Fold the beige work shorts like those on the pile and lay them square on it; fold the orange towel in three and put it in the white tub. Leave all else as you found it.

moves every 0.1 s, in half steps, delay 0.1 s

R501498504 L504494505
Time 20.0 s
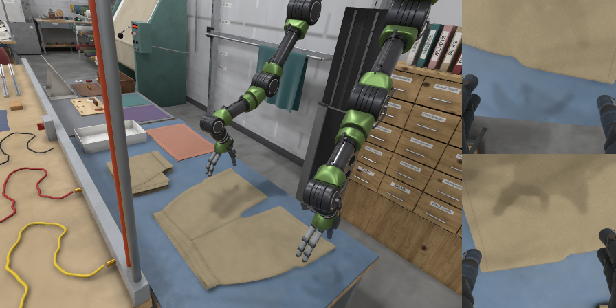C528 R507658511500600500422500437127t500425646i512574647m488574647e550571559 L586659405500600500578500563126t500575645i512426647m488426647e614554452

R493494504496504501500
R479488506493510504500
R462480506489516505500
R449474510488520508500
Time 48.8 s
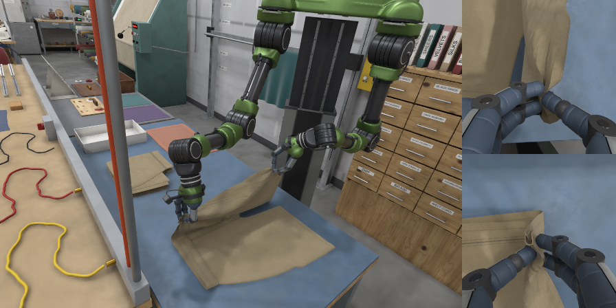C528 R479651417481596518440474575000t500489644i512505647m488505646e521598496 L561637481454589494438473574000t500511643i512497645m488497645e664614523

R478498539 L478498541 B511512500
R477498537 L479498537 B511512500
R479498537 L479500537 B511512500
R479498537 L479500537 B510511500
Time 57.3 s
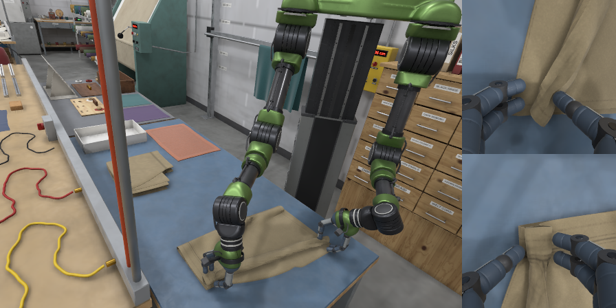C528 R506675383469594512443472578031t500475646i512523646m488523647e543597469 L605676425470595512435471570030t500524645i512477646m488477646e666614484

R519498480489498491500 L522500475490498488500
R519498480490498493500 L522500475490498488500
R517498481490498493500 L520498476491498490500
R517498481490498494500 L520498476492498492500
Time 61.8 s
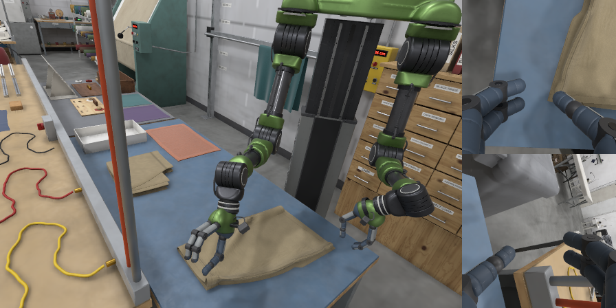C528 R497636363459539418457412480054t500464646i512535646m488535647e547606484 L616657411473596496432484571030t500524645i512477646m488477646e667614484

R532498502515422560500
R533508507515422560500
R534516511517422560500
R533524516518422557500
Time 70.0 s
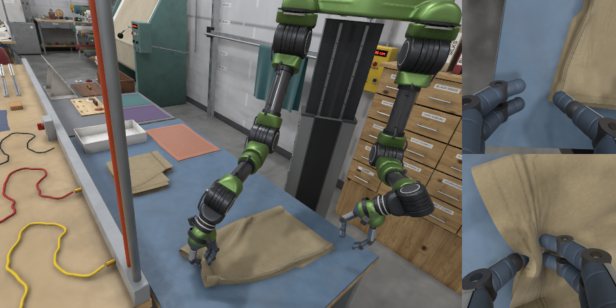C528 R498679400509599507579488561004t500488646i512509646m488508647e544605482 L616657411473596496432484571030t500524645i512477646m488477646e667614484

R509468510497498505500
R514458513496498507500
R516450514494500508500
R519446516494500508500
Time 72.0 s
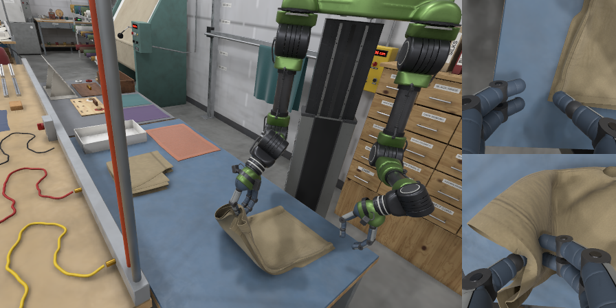C528 R525641421489599491578515561003t500488645i512508646m488508647e562615516 L616657411473596496432484571030t500524645i512477646m488477646e667614484

R557476547495500505500
R556480545495500505500
R554484543495500505500
R551486540495500505500
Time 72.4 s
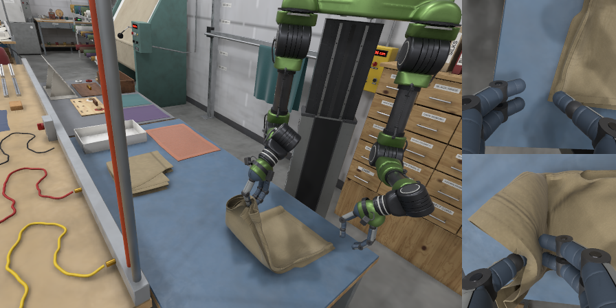C528 R534637428485598488577519561003t500488645i512508646m488508646e563615525 L616657411473596496432484571030t500524645i512477646m488477646e667614484

R548490537
R542492532497500503500
R529494523
hold
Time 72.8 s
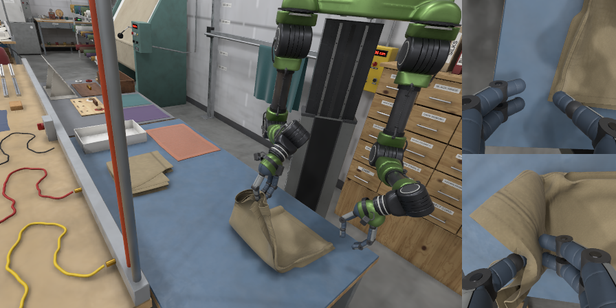C528 R541636433483598486577522560003t500488645i512508646m488508646e563614533 L616657411473596496432484571030t500524645i512477646m488477646e667614484

hold
hold
hold
hold
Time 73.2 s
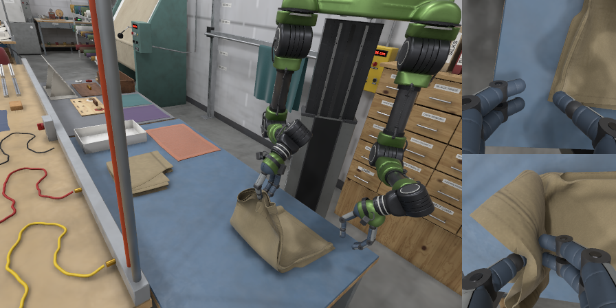C528 R543636434483597486577523560003t500488645i512508646m488508646e562614534 L616657411473596496432484571030t500524645i512477646m488477646e667614484

hold
hold
hold
hold
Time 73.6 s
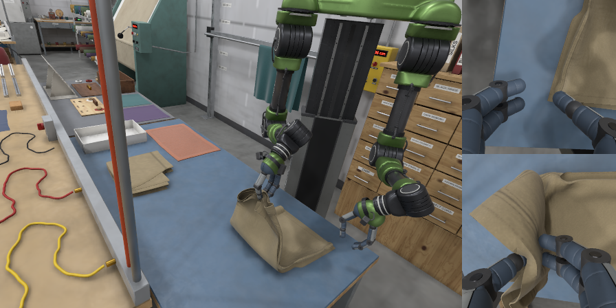C528 R543636434483597486577522560003t500488645i512508646m488508646e562614534 L616657411473596496432484571030t500524645i512477646m488477646e667614484

hold
hold
hold
hold
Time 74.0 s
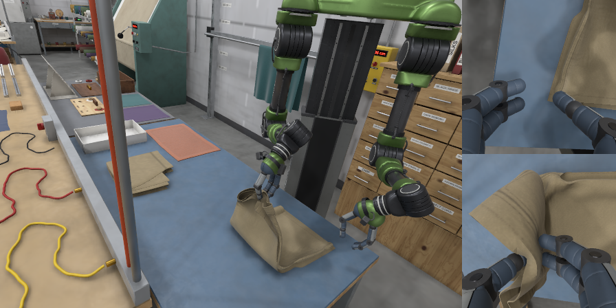C528 R543636434483597486577522560003t500488645i512508646m488508646e562614534 L616657411473596496432484571030t500524645i512477646m488477646e667614484

hold
hold
R513498511499500502500
R527498522
R538498531497500505500
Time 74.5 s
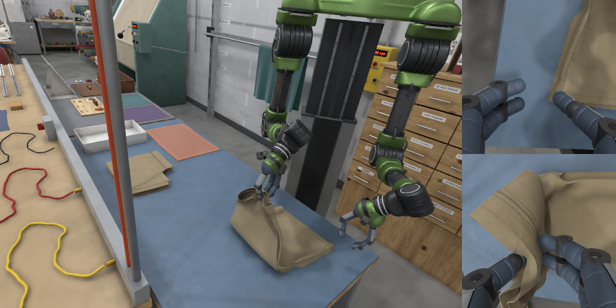C528 R543636435482597485577523560003t500488645i512508646m488508646e562614535 L616657411473596496432484571030t500524645i512477646m488477646e667614484

R545498535
R551502540497500505500
R553504541497500503500
R555508543495500505500
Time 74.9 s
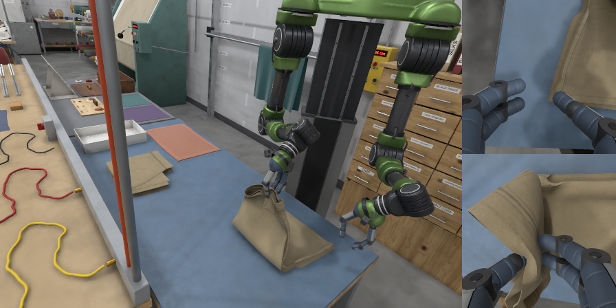C528 R551636440480597484576526560003t500488645i512508646m488508646e559613540 L616657411473596496432484571030t500524645i512477646m488477646e667614484

R556510545
R558514546495500505500
R558518546
R559524548495500505500
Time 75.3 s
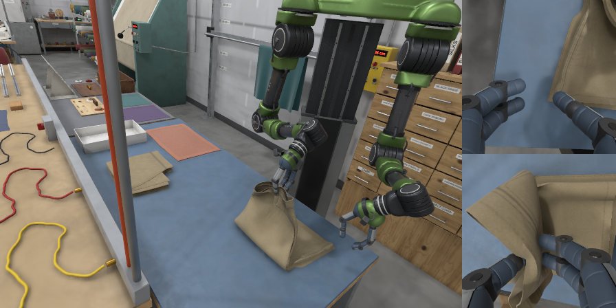C528 R560638447477596481575529559003t500488645i512508646m488508646e553611544 L616657411473596496432484571030t500524645i512477646m488477646e667614484

R558528546
R558532546497500505500
R556534545497500505500
R554538543497500505500
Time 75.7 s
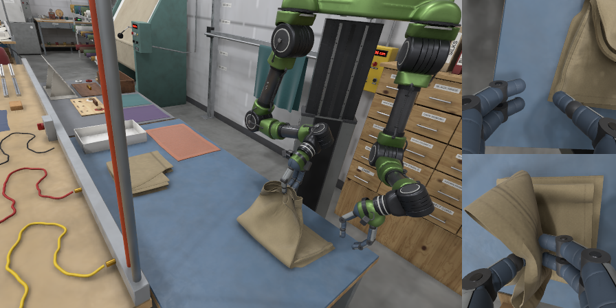C528 R569643454474594479574533558003t500488645i512508646m488508646e546610544 L616657411473596496432484571030t500524645i512477646m488477646e667614483

R551540540495500504500
R548544538497500503500
R545548535497500503500
R542550532497500503500
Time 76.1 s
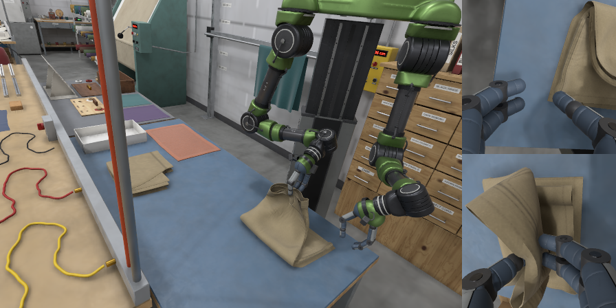C528 R577650461472593477573536557003t500488645i512508646m488507646e540610540 L616657411473596496432484571030t500524645i512477646m488477646e667614483

R539552529497500503500
R535552528497500503500
R530552525
R525550522499500502500
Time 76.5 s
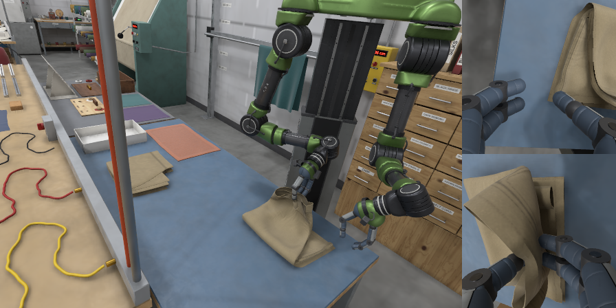C528 R583658465470592475573539557003t500488645i512508646m488507646e540611535 L616657411473596496432484571030t500524645i512477646m488477646e667614483

R521548517499500502500
R519546516499500502500
R514544513499500502500
R511542511499500502500
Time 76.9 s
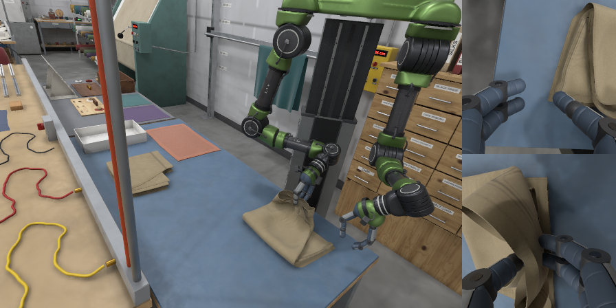C528 R586666468469591474572541556003t500488645i512508646m488507646e541611532 L616657411473596496432484571030t500524645i512477646m488477646e667614483

R508538508499500502500
R506526507
hold
hold
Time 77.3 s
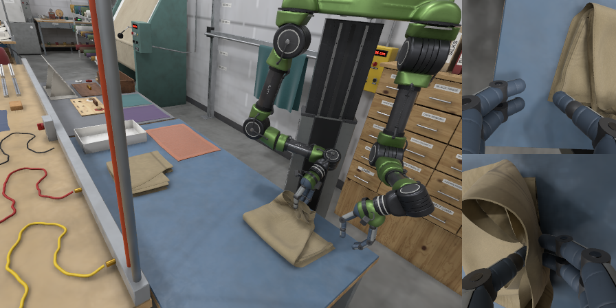C528 R587672469467591474572542556003t500488645i512508646m488507646e542612530 L616657411473596496432484571030t500524645i512477646m488477646e667614483

hold
hold
hold
hold
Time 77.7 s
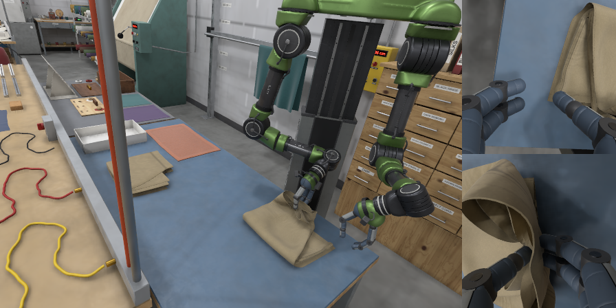C528 R587672469467591474572542556003t500488645i512508646m488507646e542612530 L616657411473596496432484571030t500524645i512477646m488477646e667614483

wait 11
R502500501t500520489i500486493m500486493
Rt500504496i500501498m500501498
R502500501501500498500t500486500i500517500m500518500
Rt500481500i500521500m500520500
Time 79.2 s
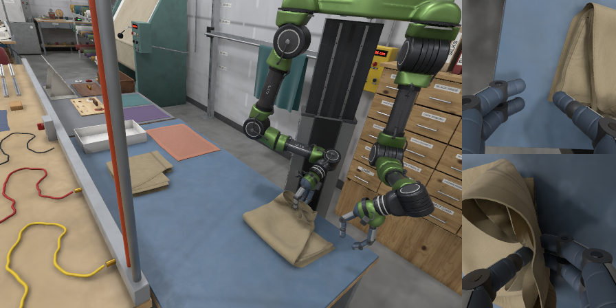C528 R588672469467591474572542556005t500488644i512510646m488510646e542612530 L616657411473596496432484571030t500524645i512477646m488477646e667614483

R501498502503500495500t500479501i500522500m500522500
R501498504505500495500t500489500i500511500m500512500
R501498504505500495500t500497500m500504500
R503498503506500492500
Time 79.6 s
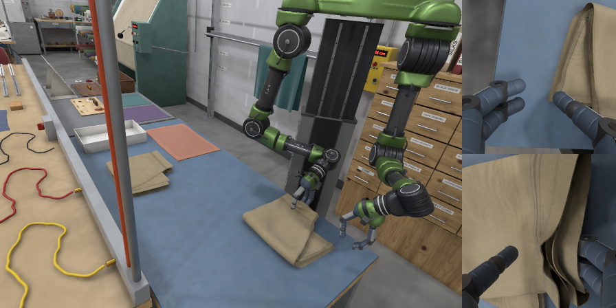C528 R588672469470592476573539557047t500468645i512531646m488531646e542612531 L616657411473596496432484571030t500524645i512477646m488477646e667614483

R505500505506500492500
R508500506507500490500
R511502511509500489500
R516504512511500487500
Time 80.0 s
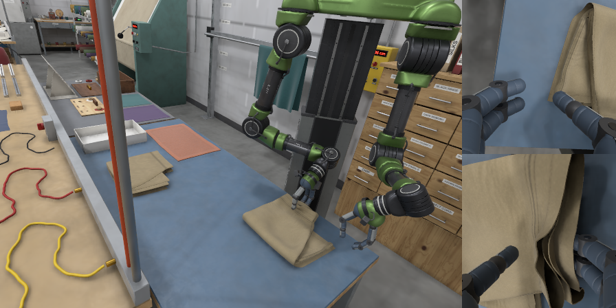C528 R589672470474594479574533558045t500468645i512531646m488530646e541612531 L616657411473596496432484571030t500524645i512477646m488477646e667614483

R521506515510500485500
R521506517512500484500
R522506519511500487500
R522506519511500487500
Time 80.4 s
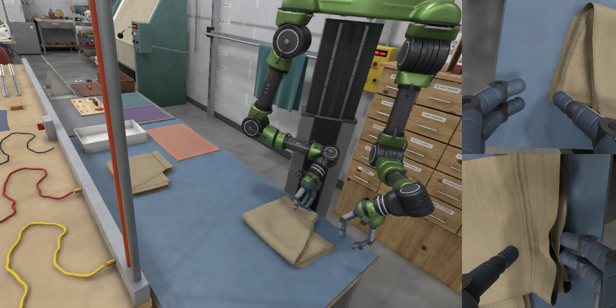C528 R592673472482597485577523560045t500469645i512531646m488530646e541612532 L616657411473596496432484571030t500524645i512477646m488477646e667614483

R524504520507500490500
R524504520506500492500
R527504522506500492500
R527504524
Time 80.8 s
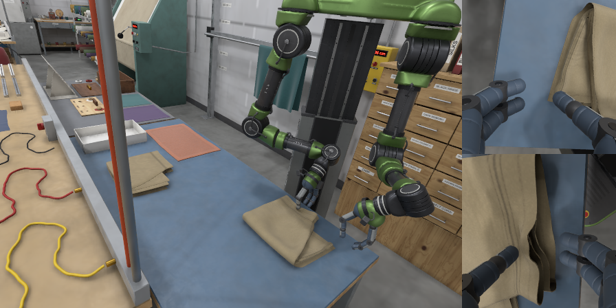C528 R596674475487599490578516561045t500469645i512531646m488530646e541612532 L616657411473596496432484571030t500524645i512477646m488477646e667614483

R529504523505500495500
R529502523505500495500
R527502522
R524502520503500495500
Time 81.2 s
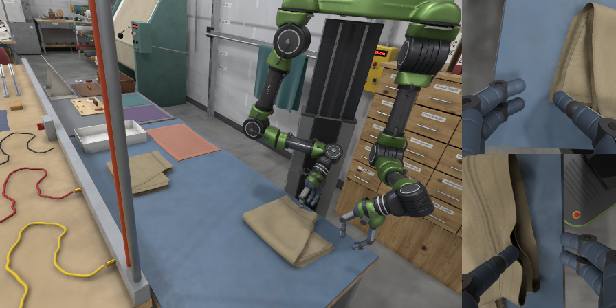C528 R600675479490599492578512561045t500469645i512531646m488530646e542612530 L616657411473596496432484571030t500524645i512477646m488477646e667614483

R522502519503500495500
R519500516503500495500
R516496514503502495500
R511492511500502494500
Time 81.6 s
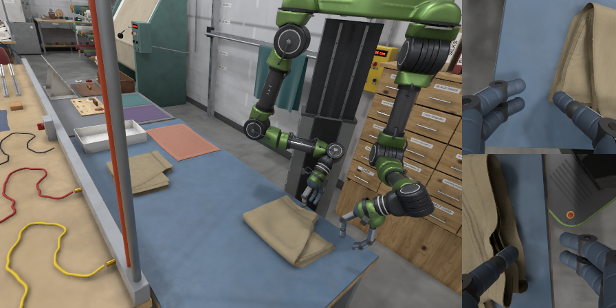C528 R604675481493600494578509561045t500469645i512531646m488530646e543612529 L616657411473596496432484571030t500524645i512477646m488477646e667614483

R510484512498504492500
R507478510495504489500
R505468511492506488500
R503462512490506486500
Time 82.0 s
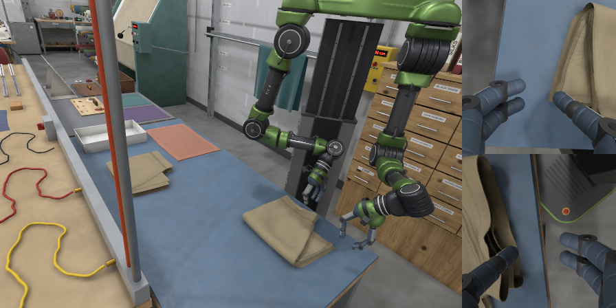C528 R605673483498600493580506560045t500469645i512531646m488530646e541612529 L616657411473596496432484571030t500524645i512477646m488477646e667614483

R503454512487508483500
R503450510484510481500
R500446508484510481500
R500446508484510481500
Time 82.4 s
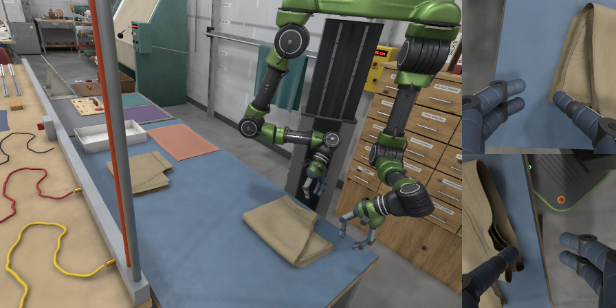C528 R606666484506599485583503556045t500469645i512531646m488530646e536611529 L616657411473596496432484571030t500524645i512477646m488477646e667614483

R498460507488508487500
hold
hold
hold
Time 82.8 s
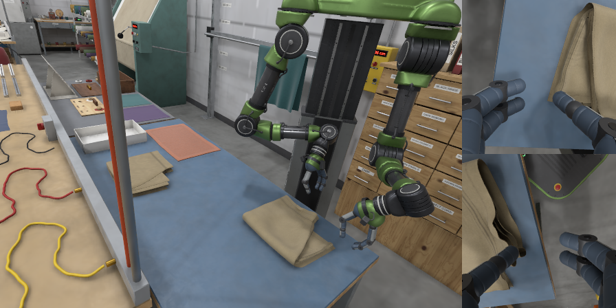C528 R606660484513597479585500552045t500469645i512531646m488530646e532609529 L616657411473596496432484571030t500524645i512477646m488477646e667614483

hold
hold
B500501497
B499504488
B499508475
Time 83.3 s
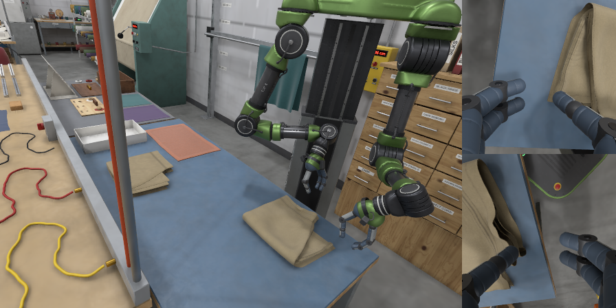C528 R606659485513597479586500551045t500469645i512531646m488530646e531609529 L615657411473596496432484572030t500524645i512477646m488477646e667614483

B498513463
B498517452
B497519442
B497522434
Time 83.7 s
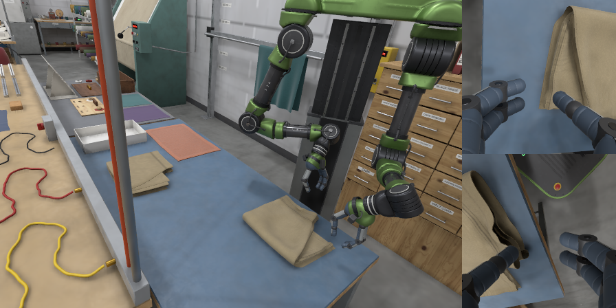C528 R607659486510597477592500540045t500469645i512531646m488530646e537609538 L607657412473596499442484580030t500524645i512477646m488477646e667614478

B497524429
B497525426
B497524426
B498524427
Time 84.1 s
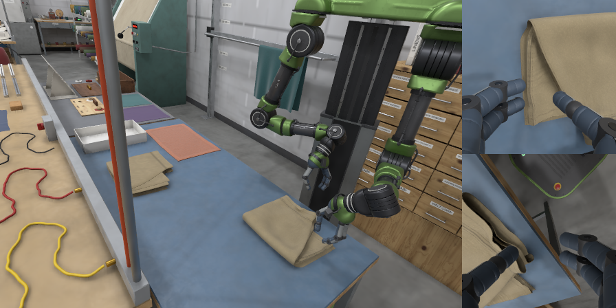C528 R609659489505597476598500519045t500469645i512531646m488530646e552609554 L593657416473596506461484590030t500524645i512477646m488477646e666614468

B498523431
B497521437
B497518445
B498515455
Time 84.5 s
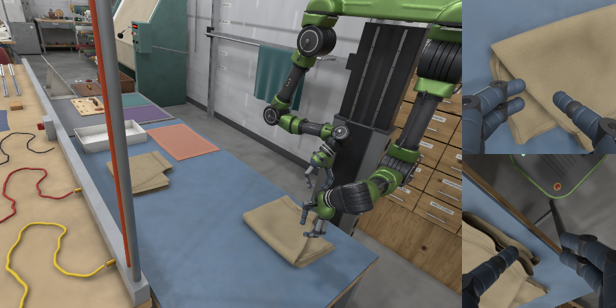C528 R611659490500597475600500499045t500469645i512531646m488530646e570609566 L581657423475596511480484597030t500524645i512477646m488477646e663614458

B499511466
B499507479
B499503491
hold
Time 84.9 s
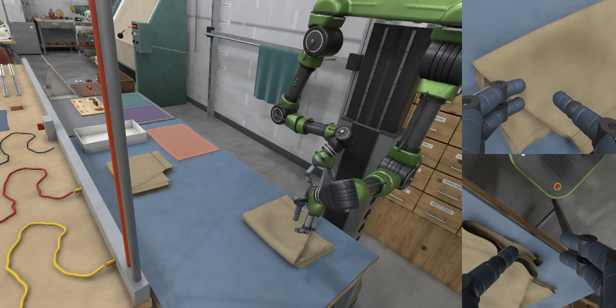C528 R612659490497597476599500490045t500469645i512531646m488530646e579609571 L576657426476596513489484598030t500524645i512477646m488477646e660614453

hold
hold
hold
hold
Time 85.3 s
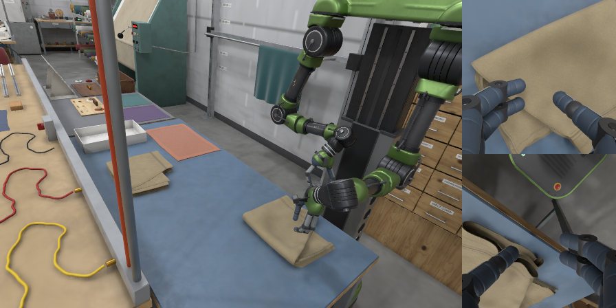C528 R612659491497597475599500490045t500469645i512531646m488530646e580609571 L576657427476596513489484598030t500524645i512477646m488477646e660614453

R500502494496510495500t500495500i500504500m500505500 L501500498500498500500t500505500i500496500m500495500
R497502488492522488500t500487500i500512500m500513500 L501500496499496498500t500513500i500487500m500487500
R493504483487534483500 L500500494499494498500t500519500i500481500m500481500
R490504480486542479500 L500500494501494498500m500484500
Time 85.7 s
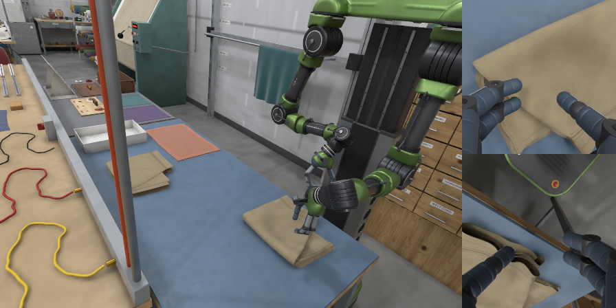C528 R612660490499596473598496483059t500461645i512537646m488537647e580609572 L576657426476596513487484598045t500532646i512470647m488470647e660614453

R487504475483546478500i500504500 L500500492501492496500
R482502472483552476500 L500500492501492496500
R476500467480556474500 L501502489499490496500
R469498465480562474500 L501502489499490496500
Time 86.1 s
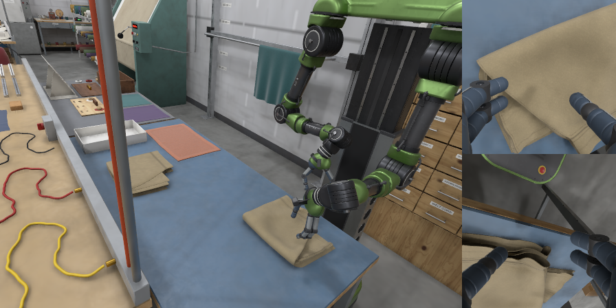C528 R609660485503593465589481459070t500456645i512543646m488543646e584609574 L575658425478597512483484597069t500543645i512458646m488457647e660614452

R463498463480566474500 L501502489501490496500
R456498460480572472500 L501502489501490496500
R449498458480576472500 L501502487501490496500
R441496458482580472500 L501502487501488496500
